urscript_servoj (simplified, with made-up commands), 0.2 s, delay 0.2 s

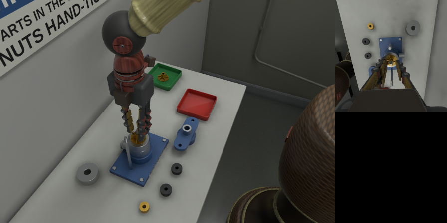R joints -36 23 29 78 0 49 -64, 544 381 136, 0 0 -100, 98 18 0, 28. Torso joints 261. Camera 229 692 670, 39 -56 -73, -82 -57 0
servoj([-0.6350, 0.4032, 0.5022, 1.3672, 0.0054, 0.8602, -1.1162])
rq_move(201)
set_torso([0.261])

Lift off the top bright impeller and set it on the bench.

servoj([-0.6348, 0.4119, 0.5103, 1.3679, 0.0040, 0.8404, -1.1156])
